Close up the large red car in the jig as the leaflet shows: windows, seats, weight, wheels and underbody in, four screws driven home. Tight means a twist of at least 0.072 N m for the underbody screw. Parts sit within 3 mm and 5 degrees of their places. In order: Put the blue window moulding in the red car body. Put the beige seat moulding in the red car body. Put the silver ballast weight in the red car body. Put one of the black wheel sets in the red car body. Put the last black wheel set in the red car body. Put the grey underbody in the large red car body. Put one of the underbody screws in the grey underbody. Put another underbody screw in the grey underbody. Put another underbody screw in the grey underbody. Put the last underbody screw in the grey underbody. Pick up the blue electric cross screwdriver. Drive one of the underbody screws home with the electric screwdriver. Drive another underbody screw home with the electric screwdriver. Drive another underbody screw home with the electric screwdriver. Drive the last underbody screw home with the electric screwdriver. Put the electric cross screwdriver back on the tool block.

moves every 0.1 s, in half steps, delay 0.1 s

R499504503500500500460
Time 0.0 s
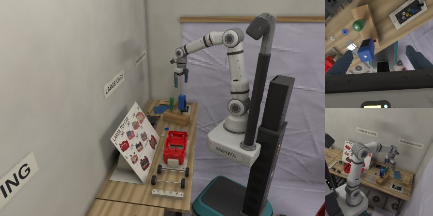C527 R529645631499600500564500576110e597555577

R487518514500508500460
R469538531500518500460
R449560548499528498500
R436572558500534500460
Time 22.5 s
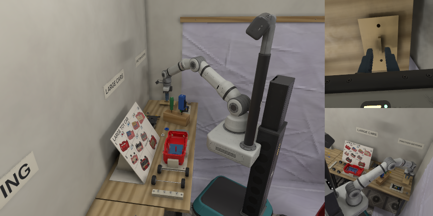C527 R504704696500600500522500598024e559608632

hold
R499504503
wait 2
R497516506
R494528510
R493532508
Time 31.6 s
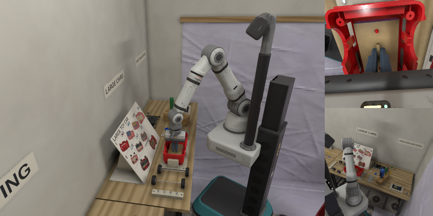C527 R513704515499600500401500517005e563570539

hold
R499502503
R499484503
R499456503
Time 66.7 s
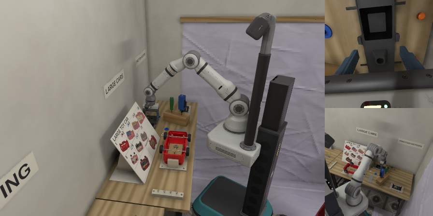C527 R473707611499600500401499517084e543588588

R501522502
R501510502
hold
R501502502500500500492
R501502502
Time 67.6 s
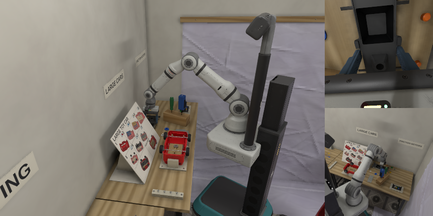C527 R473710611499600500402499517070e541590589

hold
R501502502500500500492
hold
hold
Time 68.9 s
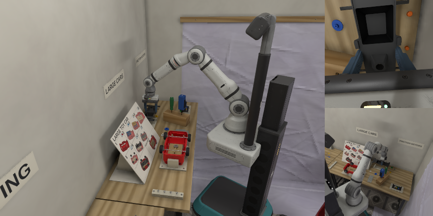C527 R475682611499600501401499517064e552577585

R530394504
R537398496
R543406483
R547426456
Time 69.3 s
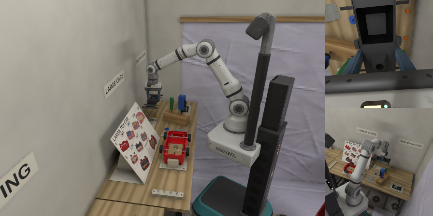C527 R481663610499600501401498517064e561570582

R549452430
R544490410
R538520402
R529542402
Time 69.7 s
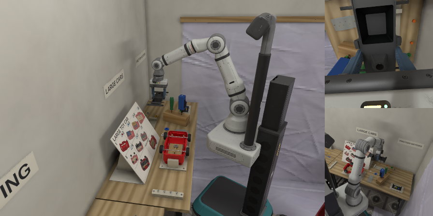C527 R490655594499600501401498517064e574562574

R525550404
R526552406
R528550405
R532548403
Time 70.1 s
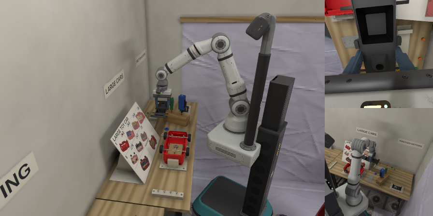C527 R497666572499600501402499517064e578560565

R534546404
R537542405
R540540406
R544538405
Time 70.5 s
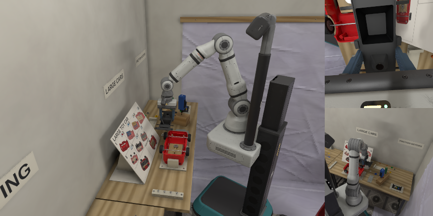C527 R503674554499600501402499517064e579559561

R548534408
R546534416
R539536429
R525544454
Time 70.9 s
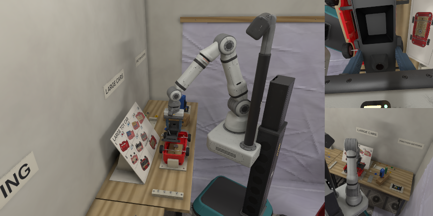C527 R513681535499600501402499517064e580559554

R513550477
R505548493
R502540499
R501522502
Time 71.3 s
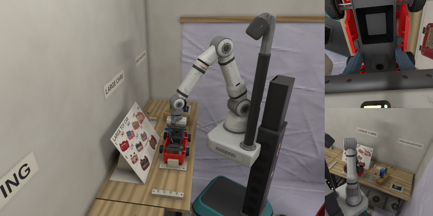C527 R515690529499600500402499517064e576561550

hold
hold
R500506504
R498514505
R498518505
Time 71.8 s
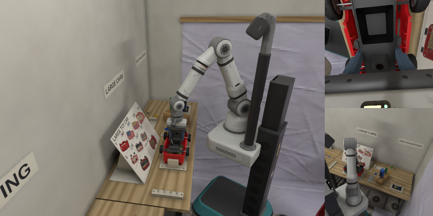C527 R515692529499600500402499517064e573562549

R499518503
R501518502
R501518502
R499512503
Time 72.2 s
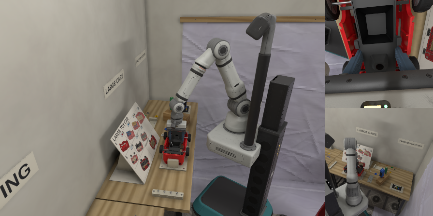C527 R515696530499600500402499517064e570564548

hold
hold
R499502503500500500510
hold
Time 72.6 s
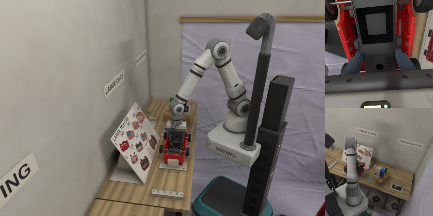C527 R515697530499600500402499517064e570564548

hold
hold
hold
hold
R500486504
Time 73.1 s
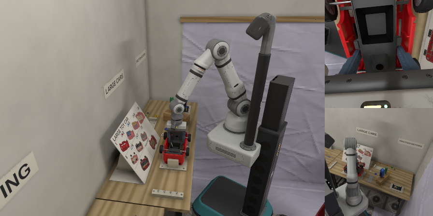C527 R515697530499600500402499517074e570564548

R500458504
R498438492500502500492
R496440472500508500500
R493458454500518500500
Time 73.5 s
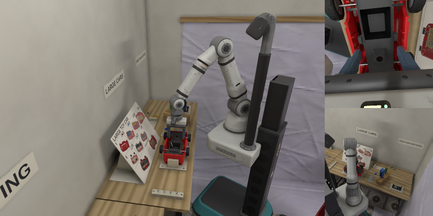C527 R515688528499600500402499518069e575561549

R490482444500528500492
R490496439498536501500
R491504437498538501492
R491502437498538501500
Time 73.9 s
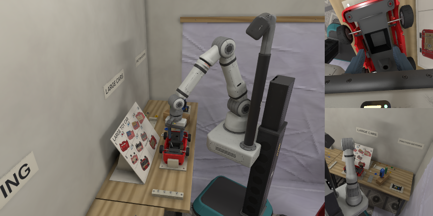C527 R513684516499600500408499538053e577561546

R491502437499538498492
R492502439499538498500
R492502439498538501492
R492502439498538501500
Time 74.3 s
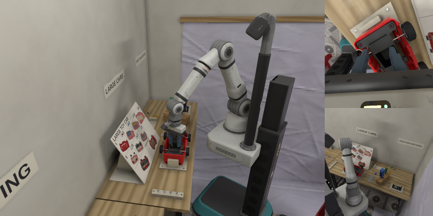C527 R511684502499600500421499562037e574564540

R491502437498538501492
R491502437498538501500
R491502437500538500494
R492500439499538498500
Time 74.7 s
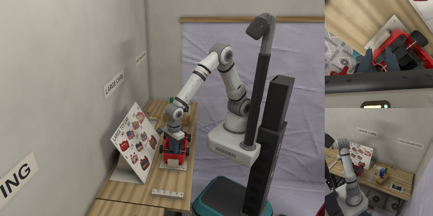C527 R510684489499600500441499581022e572567533

R491502437497538499500
R492502439498538501500
R491502437498538501500
R491502437500540500500
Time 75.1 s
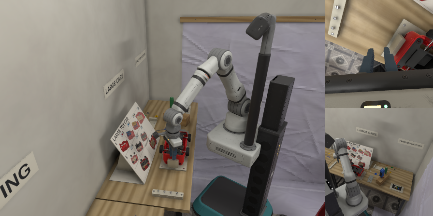C527 R508684475499600500465500594020e569571526

R491502437498540501500
R492502439498538501500
R492500439498538501500
R492502439499538498500
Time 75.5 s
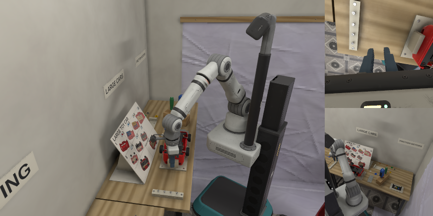C527 R506684460499600500496500600020e566578517

R491506437499538498500
R491518441498530501500
R492534447498516501500
R495550462498506501500
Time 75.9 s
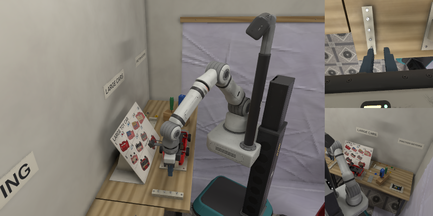C527 R504686449499600499516501599020e564583511

R497562477
R498560492
R500546500
R500528504
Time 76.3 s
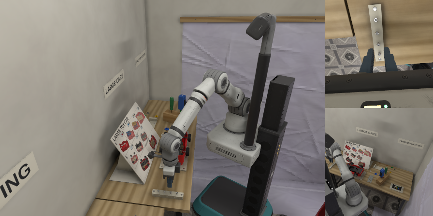C527 R504699444500600499517501598020e560592504

R500512504
hold
hold
hold
R502522499
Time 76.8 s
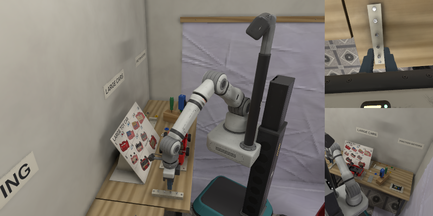C527 R504700444499600499517501598020e559592504

R504544498
R504550498
R501534502
R500518504
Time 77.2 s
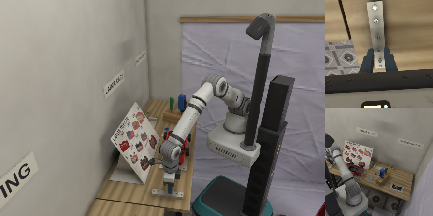C527 R504707443499600499517501598020e558596502

hold
hold
R501500502500500500492
hold
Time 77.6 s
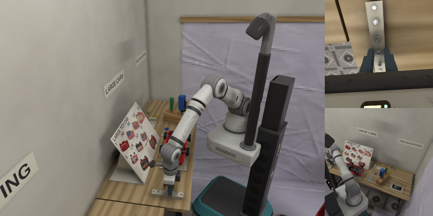C527 R504709443499600499517501598020e557597501

hold
R499500503500500500495
hold
R499500503500500500497
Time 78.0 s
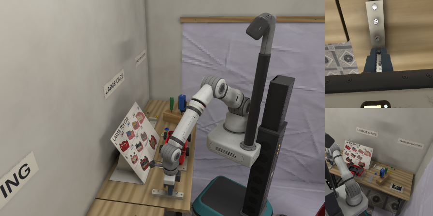C527 R504709443499600499517501598008e557597501

hold
R502502504500500500497
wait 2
R499500503
R499498503
R499488503
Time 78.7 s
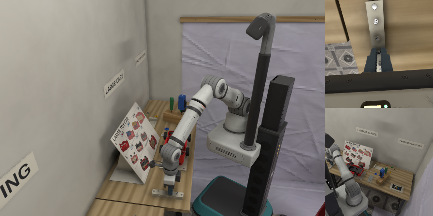C527 R504709443499600499517501598008e557597501

R499474503
R499456503
R501442506
R500422516
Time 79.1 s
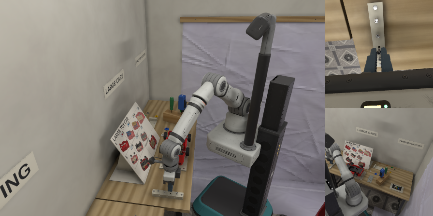C527 R504701443499600499517501598008e559593503

R498408530
R495416557
R493438583
R492468602
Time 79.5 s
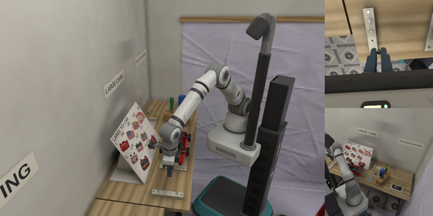C527 R503684454499600499517501598008e564581513

R491488609
R490500612
R490500612
R490500612
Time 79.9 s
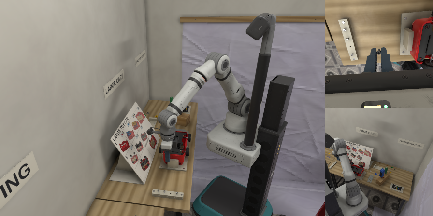C527 R501682473499600499517501598008e565575522

R492502611
R492502602
R492504586
R496514559
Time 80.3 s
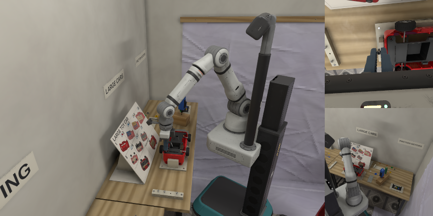C527 R499682494499600499517501598008e566570533

R498524535499500498500
R500526516
R498522505
R499514503
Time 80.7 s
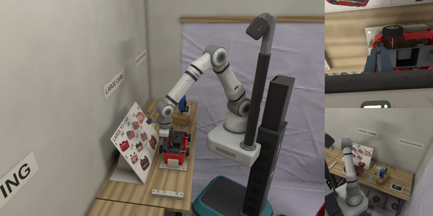C527 R499687501500600499517501598008e564570536

hold
hold
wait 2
R499508503
R499516503
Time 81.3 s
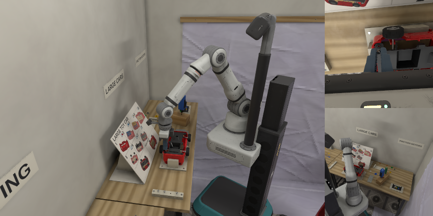C527 R499688501500600499517501598008e564570536

R499520503
R499518503
R501518502
R501516502
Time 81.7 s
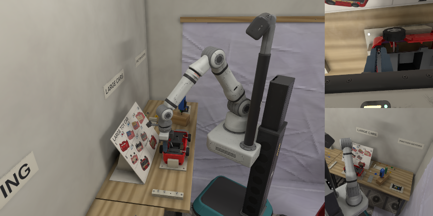C527 R499691501500600499517501598008e562572535

R499512503
R499504503
hold
hold
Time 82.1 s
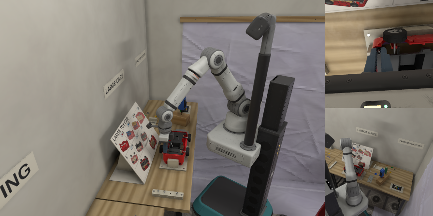C527 R499693500500600499517501598008e561572535

R499502503500500500507
hold
hold
hold
R501498502
